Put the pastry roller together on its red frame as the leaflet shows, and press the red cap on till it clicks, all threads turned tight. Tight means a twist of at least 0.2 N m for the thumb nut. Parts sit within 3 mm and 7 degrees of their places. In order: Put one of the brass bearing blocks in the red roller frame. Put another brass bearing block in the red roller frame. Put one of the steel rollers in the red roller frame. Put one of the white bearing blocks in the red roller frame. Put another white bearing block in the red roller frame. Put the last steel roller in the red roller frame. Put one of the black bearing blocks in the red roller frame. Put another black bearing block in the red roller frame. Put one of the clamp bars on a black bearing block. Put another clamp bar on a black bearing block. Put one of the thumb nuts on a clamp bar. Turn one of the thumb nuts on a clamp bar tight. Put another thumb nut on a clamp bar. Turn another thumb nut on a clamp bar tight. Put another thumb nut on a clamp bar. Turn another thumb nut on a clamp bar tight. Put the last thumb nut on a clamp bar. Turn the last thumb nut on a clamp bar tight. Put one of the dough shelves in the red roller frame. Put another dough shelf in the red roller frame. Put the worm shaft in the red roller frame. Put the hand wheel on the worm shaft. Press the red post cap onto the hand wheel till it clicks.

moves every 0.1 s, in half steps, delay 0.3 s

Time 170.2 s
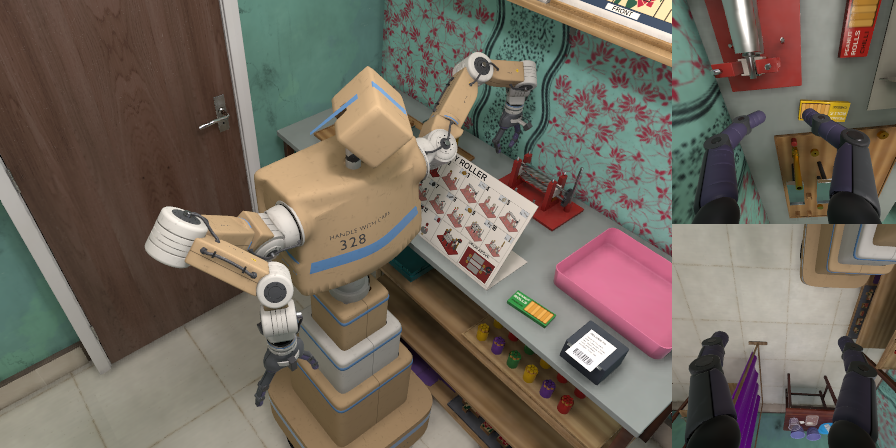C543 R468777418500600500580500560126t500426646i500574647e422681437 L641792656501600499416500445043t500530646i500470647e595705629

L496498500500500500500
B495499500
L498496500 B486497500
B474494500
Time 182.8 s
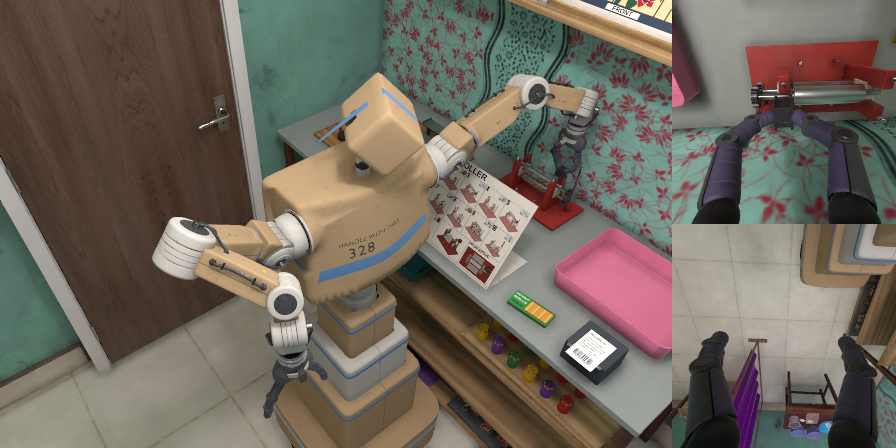C543 R473777412500600500580500560126t500426646i500574647e427681430 L680788620500600500441500581016t500516645i500484646e626702597

hold
hold
hold
hold
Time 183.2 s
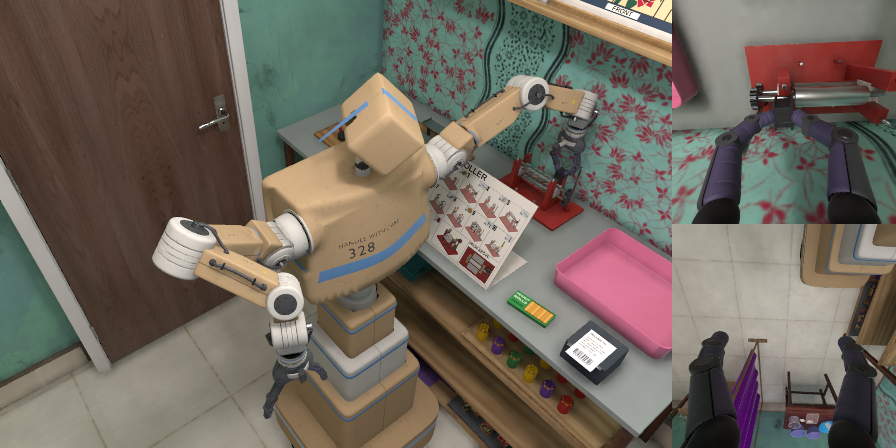C543 R473777412500600500580500560126t500426646i500574647e427681430 L680790620500600500441500581016t500516645i500484646e626703597

L498496500
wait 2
L496502502498502500500
L494510502496502500500
L496512502
L496510502
L498506502
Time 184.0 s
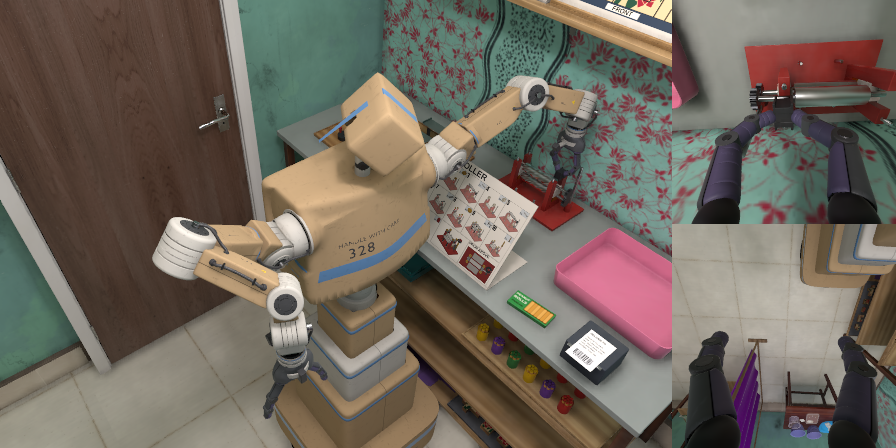C543 R473777411500600500580500560126t500426646i500574647e427681430 L680791620500600499442501581016t500516645i500484646e626704598

L498504500
hold
hold
hold
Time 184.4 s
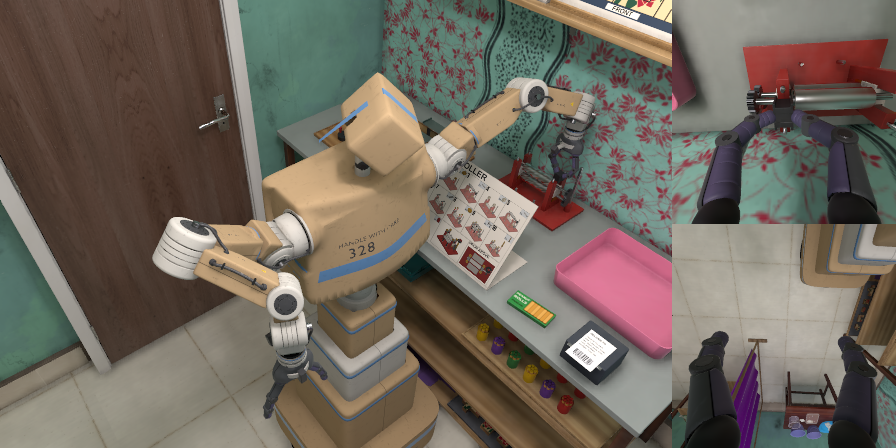C543 R473777412500600500580500560126t500426646i500574647e427681430 L680793621500600499442501581016t500516645i500484646e626706598

L496508500
L496520500t500469483i500546467
L496522500
L498518502
L498514500
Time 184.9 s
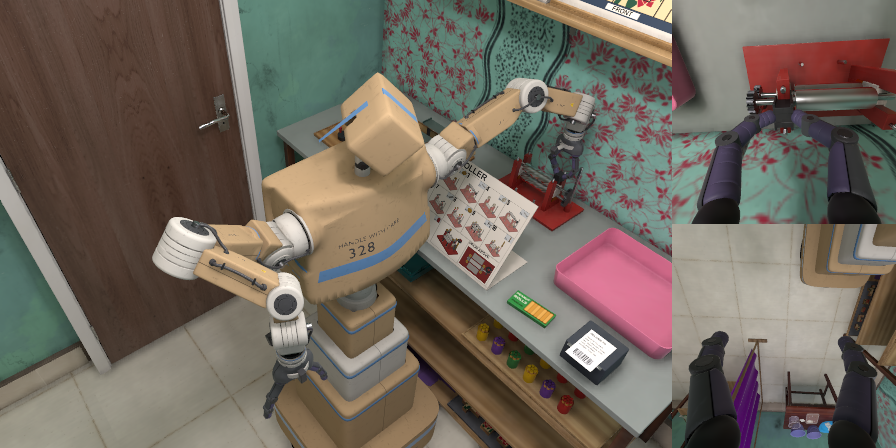C543 R473777411500600500580500560126t500426646i500574647e427681430 L680795621500600499442501581016t500516645i500484646e627707599

L496510500
hold
hold
Lt500476488i500537478
